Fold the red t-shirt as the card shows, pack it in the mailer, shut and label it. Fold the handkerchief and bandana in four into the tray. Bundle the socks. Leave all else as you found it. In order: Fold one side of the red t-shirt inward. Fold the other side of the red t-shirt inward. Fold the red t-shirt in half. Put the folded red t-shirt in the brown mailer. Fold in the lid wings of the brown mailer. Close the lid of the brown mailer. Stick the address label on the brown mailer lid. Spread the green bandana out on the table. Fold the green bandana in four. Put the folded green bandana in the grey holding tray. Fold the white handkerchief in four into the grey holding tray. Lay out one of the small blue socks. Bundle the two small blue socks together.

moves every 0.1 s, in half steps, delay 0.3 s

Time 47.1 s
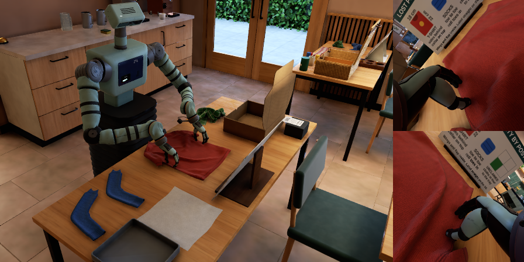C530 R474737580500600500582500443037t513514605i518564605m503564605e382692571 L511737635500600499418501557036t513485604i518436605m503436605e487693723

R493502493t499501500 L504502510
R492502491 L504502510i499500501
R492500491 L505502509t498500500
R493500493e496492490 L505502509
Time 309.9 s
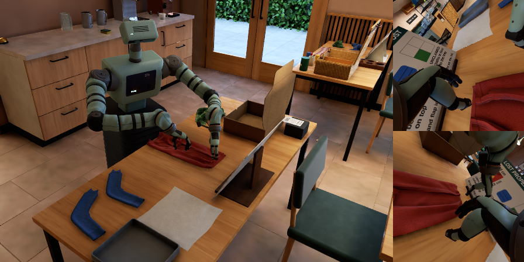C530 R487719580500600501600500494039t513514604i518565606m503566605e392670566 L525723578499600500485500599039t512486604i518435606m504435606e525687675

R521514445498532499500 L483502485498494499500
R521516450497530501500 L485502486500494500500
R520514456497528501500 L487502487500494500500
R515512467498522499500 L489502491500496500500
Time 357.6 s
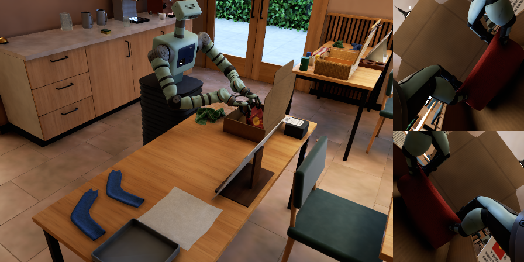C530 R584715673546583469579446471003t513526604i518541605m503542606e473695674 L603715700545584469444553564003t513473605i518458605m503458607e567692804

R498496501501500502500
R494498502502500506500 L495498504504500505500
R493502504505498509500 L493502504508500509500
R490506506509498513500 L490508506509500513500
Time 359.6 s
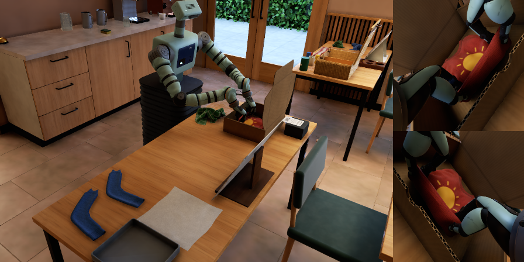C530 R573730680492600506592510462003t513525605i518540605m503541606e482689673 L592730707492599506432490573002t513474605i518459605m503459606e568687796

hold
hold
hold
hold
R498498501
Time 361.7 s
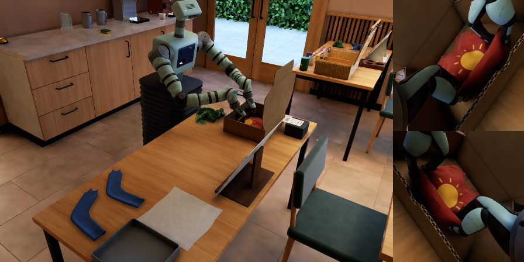C530 R572732680486598510591517463007t513527604i518546606m504547605e483689674 L591732708486599510432483572007t513473604i518454606m502453606e568687794

Rt500499500i500505499 Lt500502500i500496499m500495500
Ri500498501 Lt500499500i500501501m500501501
hold
Rt500503500i500501501 Li500502500m500502500
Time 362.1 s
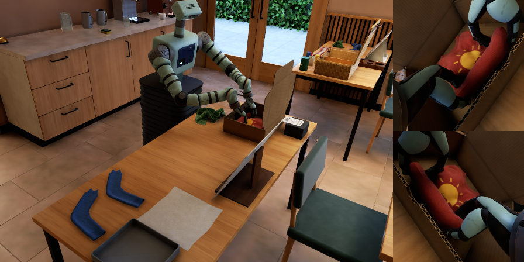C530 R572732680486598510591517463038t513514604i517567604m504563605e483689674 L591732708486598510432483572038t513485605i517435604m504435605e568687794

Rt500507499i500499500m500498500
Rt500510499i500497500m500497500
Rt500507499
Rm500498500
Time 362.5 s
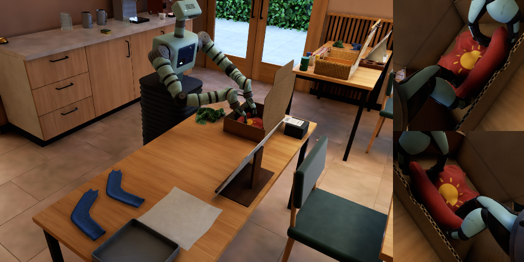C530 R572732680486598510591517463035t513517604i517565605m504563605e483689674 L591732708486599510432483572035t513484605i517437605m504437605e568687794

Rm500498500
Rt500499501
R498496501501500502500
R497492503500500503500 L497492503501500502500
R496486501501500504500m500499500 L495486504503500503500
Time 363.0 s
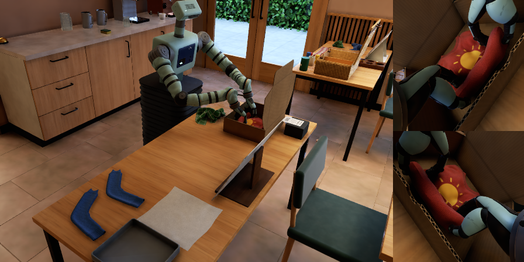C530 R572732680486598510591517463024t513525603i517562605m504560605e483689674 L591732708486599510432483572035t513484605i517437605m504437605e568687794

R494478502 L497478505503500503500
R493474504503500503500 L495472504503500503500
R493470504 L494468505503500503500
R493466504 L494466505
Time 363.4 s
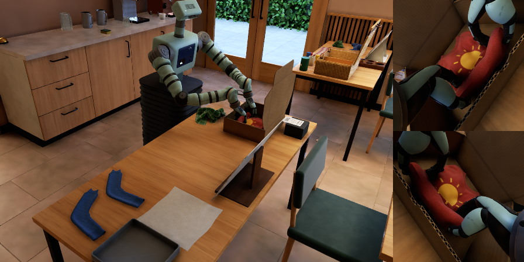C530 R572730680483598511591519463024t513523604i517562605m504559605e484688674 L591730709484598511432481571035t513484605i517437605m504437605e569686794

R494464502 L494466505
R496464501 L497466505
R496464501t500492500i501501500m500505500 L498466504499500498500
R497466500499500498500 L500464503
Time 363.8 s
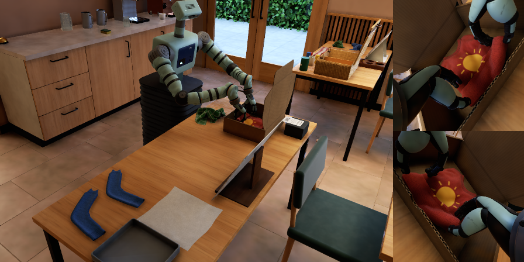C530 R570724681483598512591521463024t513523604i517562605m504558605e484686672 L590724709483598512433479571035t513484605i517437605m504437605e570684794

R499468498497500497500t500494500 L501466504499500498500
R497470500497500497500m500501500 L501470502497500497500
R497476500 L501478502
R499484498499500498500 L500484503499500498500
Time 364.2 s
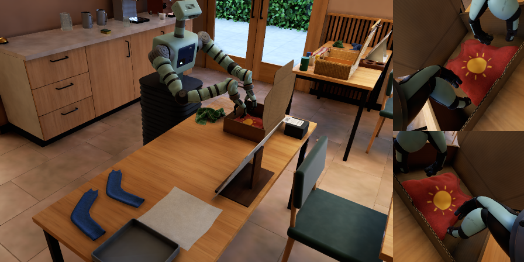C530 R570716681484598511591519463034t513516605i518563605m504563605e484684670 L590716710484598511433481571035t513484605i517437605m504437605e572682795

R500490500 L500490503
hold
R498496501 L498496501
hold
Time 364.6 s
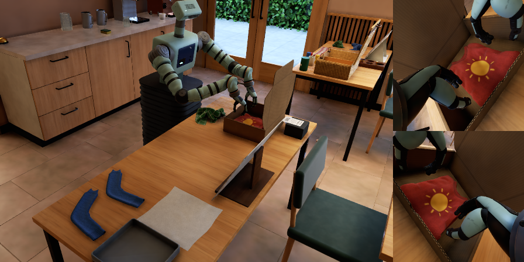C530 R570713680485598510591518463034t513516605i518563605m504563605e484683670 L590713710485598510432483572035t513484605i517437605m504437605e573681795

R498498501
R498504501499500498500
R498512501
R498522504497500497500
R498530504
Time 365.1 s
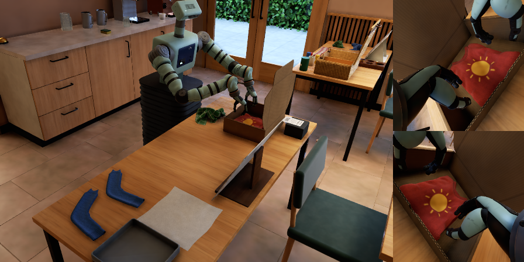C530 R570713680485598510591517462034t513516605i518563605m504563605e484683670 L591713710485598510432483572035t513484605i517437605m504437605e573681795

R500534503499500496500
R500538503499500496500
R498540501
R497540500499500498500
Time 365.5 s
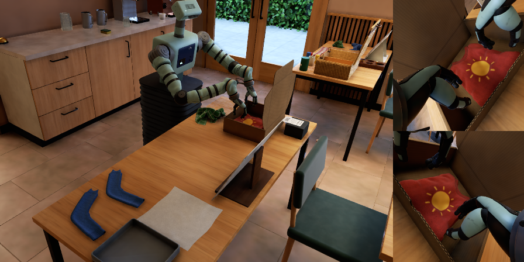C530 R571720681487599508591515462034t513516605i518563605m504563605e483686671 L591713710485598510432483572035t513484605i517437605m504437605e573681795

R498536501
R498532501
R498524501
R497516503
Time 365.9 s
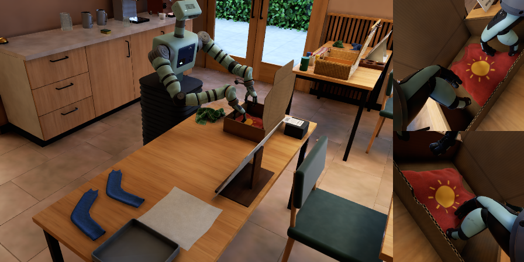C530 R571730681488599508592514462034t513516605i518563605m504563605e481689673 L591713710485598510432483571035t513484605i517437605m504437605e573681795

hold
R498500501
hold
Ri499500500
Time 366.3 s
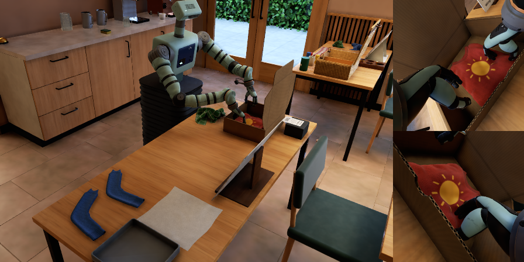C530 R571734681489599508592513462034t513516605i518563605m504563605e480691674 L591713710485598510432483571035t513484605i517437605m504437605e573681795

R498496501t500499500i499501500m500501500 Lt500501500m500499500
R497484500 L498496501499500496500
R497470500499500498500m500502500 L498494501498500494500
R498452501m500501500 L501492502495500491500
R501440502499500498500 L503490503494500490500
R501432502497502497500 L507486505494498490500
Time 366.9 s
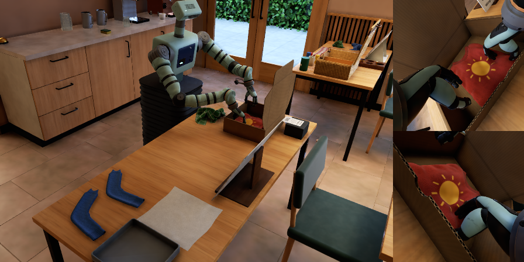C530 R570731680489599507592513462035t513515605i517563605m504564605e480690673 L591713710487599509432485572036t513485605i517437605m504436605e573682795

R502430499496502495500 L510482505494496490500
R502434496498502494500 L512480505492494491500
R501438492500504494500 L517478507492494494500e511492509
R499444480503508492500 L523472512490492498500
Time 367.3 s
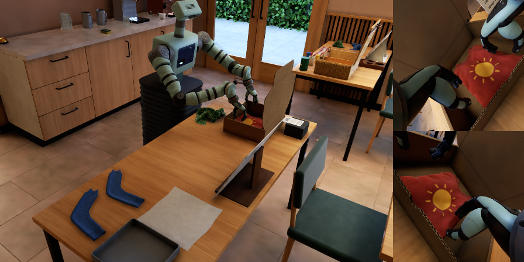C530 R571719680491599506592510461036t513515605i517564605m504564605e482687671 L592711710494600505430493571036t513485605i517437605m504436605e573682798

R497446466507512486500 L532466515487490503500
R493448453511516482500 L540460521481486509500
R491452444516518481500 L544456526477484510500
R489454435517518480500 L549456529475482511500
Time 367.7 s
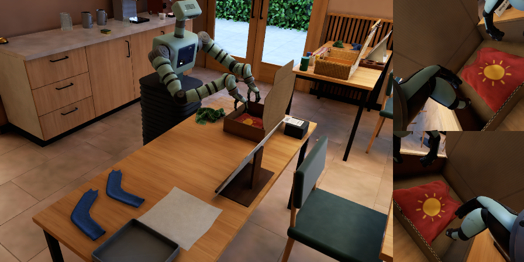C530 R571706677498600507590505457036t513515605i517564605m504564605e481684667 L597706712497600497426500567036t513485605i517437605m504436605e575681802

R491456431517520477500 L552454529475482511500
R492458433517520477500 L552456526475482511500
R495460436517520480500 L551458525475482511500
R496462440517518480500 L551460522477484510500
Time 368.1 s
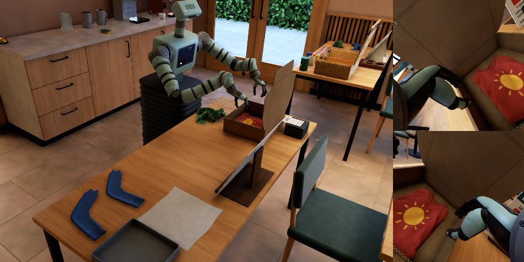C530 R570696663514597518584498445036t513515605i517564605m504564605e475682663 L608696717490597479418504557036t513485605i517437605m504436605e578679809

R498462443516518481500 L551462522477484510500
R497462442516518481500 L552462524477484510500
R497462442516518481500 L554464522477482510500
R500464442516518481500 L554464522477482507500
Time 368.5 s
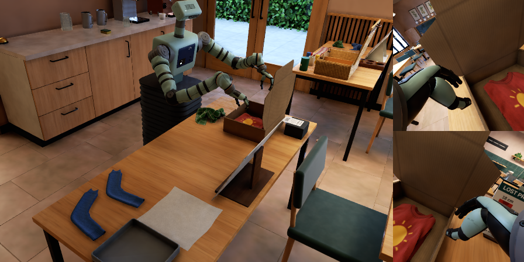C530 R570688649533590528574494433036t513515605i517564605m504564605e471681660 L620687721486591460411506545036t513485605i517437605m504436605e579678814

R501464441516516481500 L555464521477482507500
R503466442517516483500 L557466517477482510500
R508468445517518483500 L556466513478484508500
R515468450514516483500 L553468507480484507500
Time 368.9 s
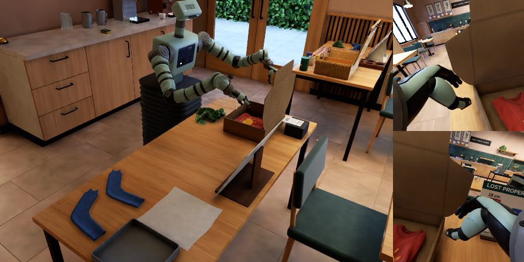C530 R571679636549581533563494423036t513515605i517564605m504564605e470678658 L632680725486581443405507532036t513485605i517437605m504436605e580676816

R520470453512514484500 L551470498480486507500
R529470457512514487500 L550470488481486506500
R535472461511512488500 L548472482485488505500
R539476466508510488500 L546476476488490505500
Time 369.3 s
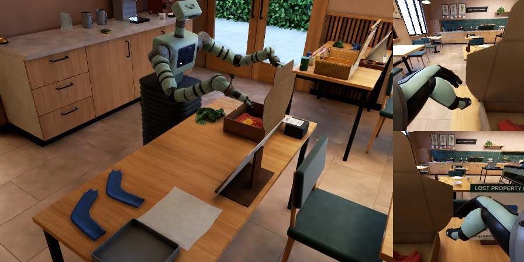C530 R574672624563569536553496415036t513515605i517564605m504564605e474675657 L645672727489569429402504519036t513485605i517437605m504436605e581673813

R539478469506510492500 L543480476490490504500
R533484477503508495500 L534484478493492501500
R522488486502504496500 L522486483
R512490495 L508492491497498500500
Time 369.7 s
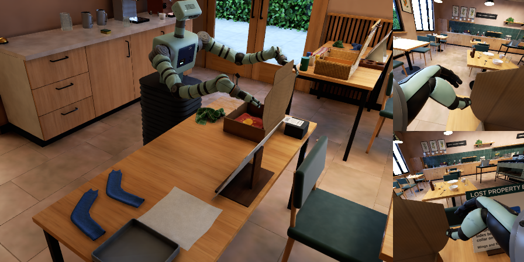C530 R583667614571560537546499411036t513515605i517564605m504564605e484666658 L657667722491560421401500511036t513485605i517437605m504436605e583666803

L499494498
L497496503
hold
hold
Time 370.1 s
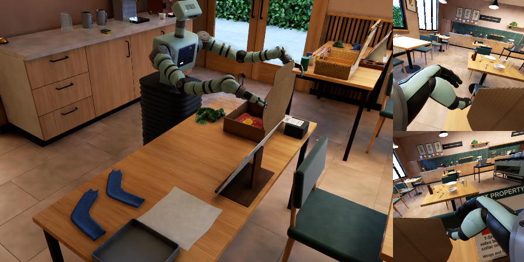C530 R588665611574557536544500410036t513515605i517564605m504564605e488662659 L662665719493557418400500508036t513485605i517437605m504436605e584662799

hold
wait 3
R501496510 L492496497
R506496516 L488496489
R511498522 L483498480
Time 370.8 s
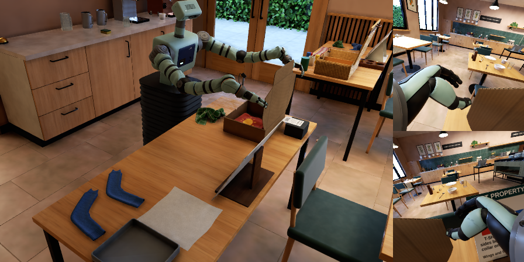C530 R588665611574558536544500410036t513515605i517564605m504564605e488663659 L662665719493558418400500508036t513485605i517437605m504436605e584662799

R515498529502502499500 L476498473
R518496532 L474498470
R518496532 L475498471
R512498526 L480496477
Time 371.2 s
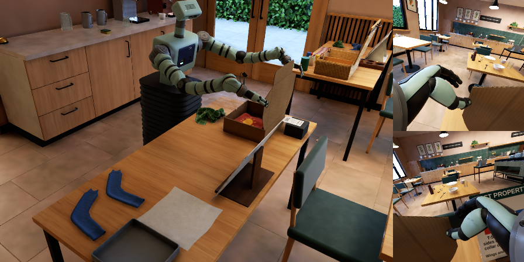C530 R591666616574557535543500410036t513515605i517564605m504564605e489664661 L659666714493558418400500508036t513485605i517437605m504436605e583663797

R507496518 L485496486
R502496511 L490496495
hold
hold
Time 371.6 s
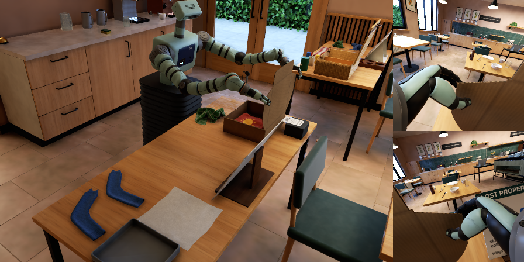C530 R594666621574557535543500410036t513515605i517564605m504564605e490665662 L655666709493558418400500508036t513485605i517437605m504436605e582664795

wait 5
Rt500505500i501495500m500495500 Lt500495500i500504500m500505500
hold
Rt500505500m500495500 Lt500495500i500504500m500505500
Rt500504500i500495500m500495500 Lt500495500i500504500m500505500
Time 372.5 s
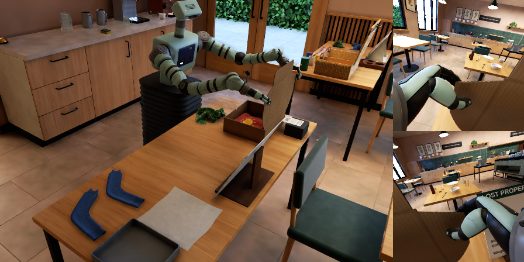C530 R594666621574557535543500410034t513516605i517563605m504563605e490666662 L655666709493558418400500508035t513484605i517438605m504437605e582664795

Rt500504500m500495500 Lt500496500i500504500m500505500
Rt500504500i500495500m500495500 Lt500495500i500504500m500505500
Rt500504500i500495500m500495500 Lt500496500i500504500m500505500
Rt500504500i500495500m500495500 Lt500496500i500504500m500505500
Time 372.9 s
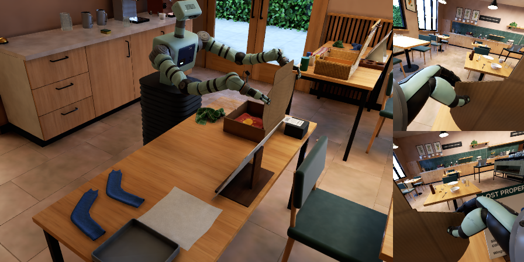C530 R594666621574557535543500410022t513522605i518556605m504556605e490666662 L655666709493558418400500508022t513478605i517443605m504444605e582664795

Rt500505500i500495500m500495500 Lt500495500i500504500m500505500
Rt500505500i500495500m500495500 Lt500495500i500504500m500505500
Rt500505500i500495500m500495500 Lt500495500i500504500m500505500
Rt500505500i500495500m500495500 Lt500495500i500504501m500506500
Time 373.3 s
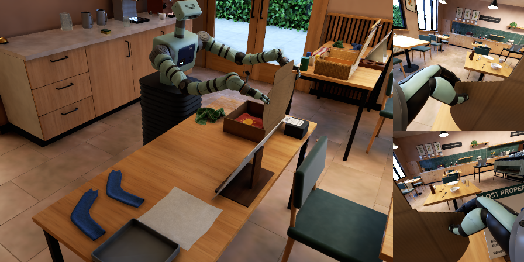C530 R594666621574557535543500410011t513527605i518551605m504550605e490666662 L655666709493558418400500508012t513473605i517448605m504450605e582664795

Rt499500500i500495500m500499500 Lt500500499i500504500m500501499
Rt500503499i500499499m500499499 Li500506500
Rt501507497i499497498m500497498 Lt500496499i500503499m500503498
Rt501512496i499496497m500496498 Lt500492498i500503498m500505499
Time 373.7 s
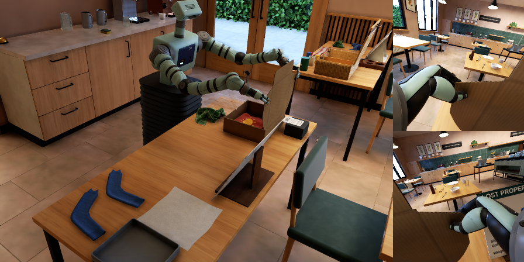C530 R594666621574557535543500410004t513529605i518545606m504547606e490666662 L655666709493558418400500508005t513470605i517452606m504453606e582664795

Lt501488497i500504497m500506498
Rt501509497
hold
hold
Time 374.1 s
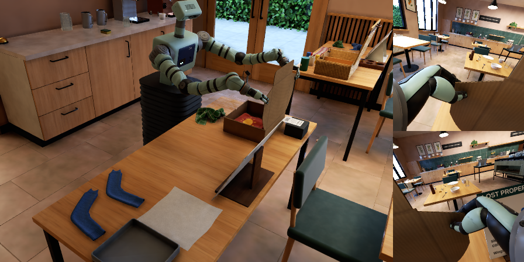C530 R594666621574557535543500410001t513531604i517543604m503547606e490666662 L655666709493558418400500508001t513469604i517456604m504453606e582664795

Rm500495498 Lm500506497
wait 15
R494496502500504500500 L494496505500496500500
R493496504500510500500 L491496505500490500500
R491496508500516500500 L488496508500484500500
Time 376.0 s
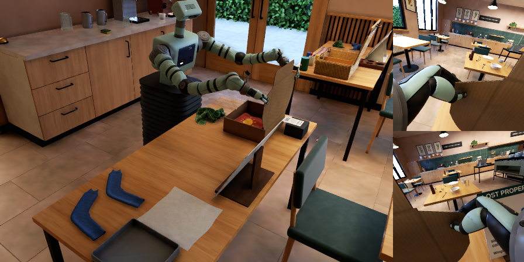C530 R594666621574557535543500410001t513531604i517543604m503547606e490666662 L655666709493558418400500508001t513468604i518456604m503453606e582664795

R489496509500518500500 L485496507500480500500
R488496510498522501500 L484498506500478500500
R486498512500524500500 L484498506500476500500
R486498512500524500500 L481498506500476500500
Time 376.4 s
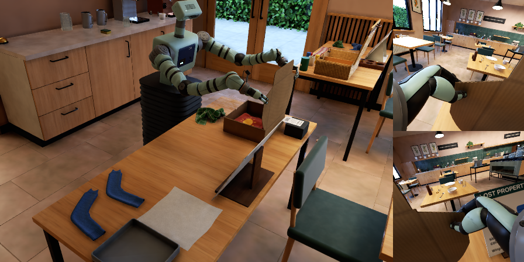C530 R593666622577557529535500406001t512531604i517543604m503547606e489669663 L653666709501558418400500499001t512468604i518456604m503453606e581668796

R488498513500526500500i500497500m501494497 L481498506500476500500
R489496515500526500500 L481498503500474500500t503491497i500503499m501508496
R490498516500526500500 L480498501501474502500
R493496519500526500500 L479496500501474502500
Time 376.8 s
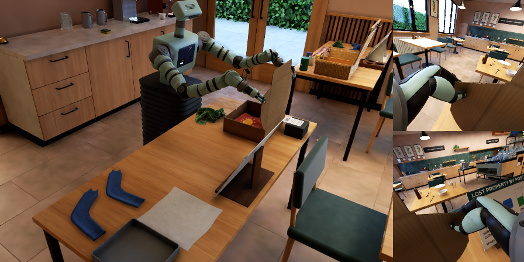C530 R591666624581558514517500401002t512531604i517543604m503548606e489674666 L650666711516557420402500481002t511468604i518456604m503452606e578673795

R493496522500526500500e517508522 L477496498500474500500
R492498528500526500500t504508498i499495498 L473496497500474500500
R492496531498528501500 L468496496500472500500
R492496533498526501500 L465496496499474498500t505492498i499505499m500510496e479508470
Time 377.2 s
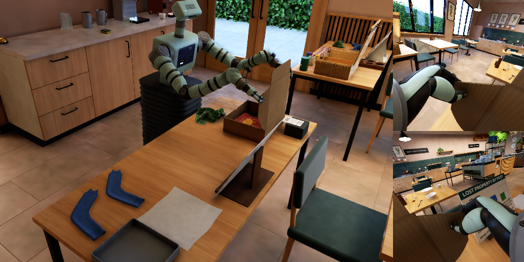C530 R589666627582557496495501400002t511531604i518545605m504548606e491678671 L647666712533558425409500460002t511467604i518455604m504451607e574676790

R492498536499522498500i500496498m500493496 L464498495500478500500
R495500536500516500500 L464500495500486500500
R496500535500510500500 L465500493500492500500
R495500536500506500500 L468500493501494502500
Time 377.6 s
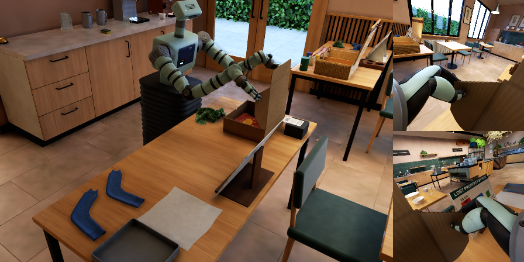C530 R586666631580558482478500403000t512533604i517544605m504548606e495681678 L642666712546557432417500444001t512466604i518455605m504451607e569679784

R495502536500504500500 L467502492500494500500
R498502534500504500500 L467504492500496500500
R498504534501504502500 L468504491501496502500
R498504534501502502500t501505498i500494497m500496498 L468504491501496502500
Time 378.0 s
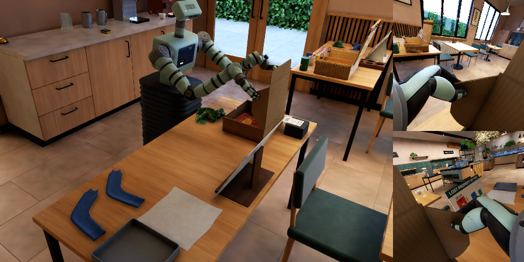C530 R585666638578557475470500405000t513533604i518545605m504547605e497684684 L635666711551557436421500438000t514467604i517456605m504454606e565682781

R499506533500502500500 L468506491500498500500t501492497i500505497m500505497
R498508531500502500500 L470506489500498500500
R496508532500502500500e500506513 L471508491
R496508530i499494499m500498500 L472508492500498500500
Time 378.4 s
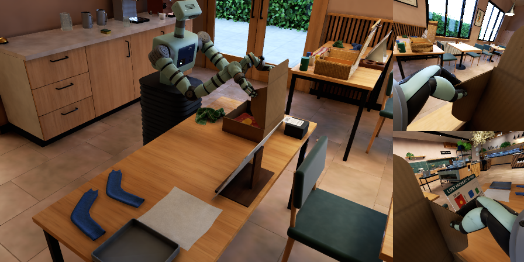C530 R584668644577557473467500406000t514533604i518545604m504545604e498687689 L629668710553557438424500435000t515467604i517455605m504455605e560685778

R497510527501500502500 L474508494m500503499
R498508523 L479508494
R502506517 L486506496t499493498i499505499
hold
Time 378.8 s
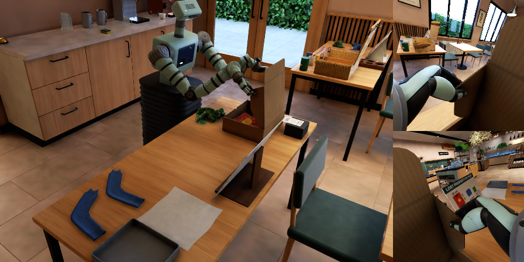C530 R583669650577557471464500407000t515533604i518546605m504544604e497689692 L623670709555557439425500433000t515467604i518455604m504456605e556687777

Rt498505499i499493497m500500499
R504502505 Li500507498
hold
R502504506
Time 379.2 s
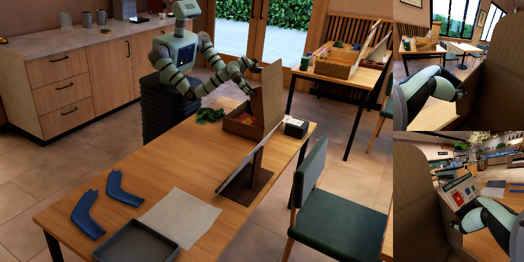C530 R582670652577557470464500407000t515533604i518547606m504544604e497690693 L621671709555557439426501433000t515467604i518454605m504456605e555688777

R499506508 L493504498t498493497i499506497m500502499
R496508511 L489506499e501504504
R495512515500496500500t497504498i500491496 L486510502498502501500e499508508
R490516519 L481512506
R487520522500496497500 L477516507498504501500
R487522522 L477520507497504500500
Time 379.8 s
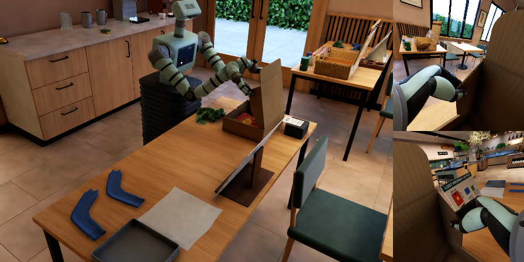C530 R581671653577557470464500407000t515533604i518548606m504544604e496692694 L619671709555557439426500433000t515467604i517454605m504456605e555690778

R486524520500496497500 L477520510497502497500
R484526519499496496500 L478522511497502497500t497493497m500501499
R484526519499498496500 L479524510495502497500
R484526519499498496500e470522496 L479524510495502497500
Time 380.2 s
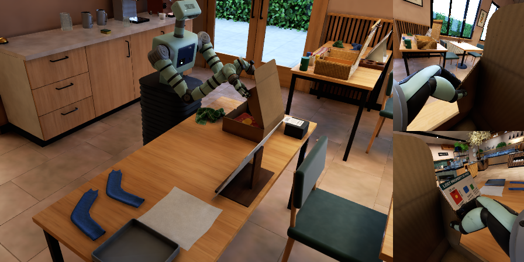C530 R577675657578555470465500406001t514533604i519548605m504544603e491697696 L615675712555555437425499434000t515467604i517454605m504456605e551695781

R486528517498496494500e468520493 L479526510495502497500
R488528516498496494500 L481528509496502495500
R486528515498496494500 L481526509496504495500
R486528515498496494500 L481528509493504495500e498516534
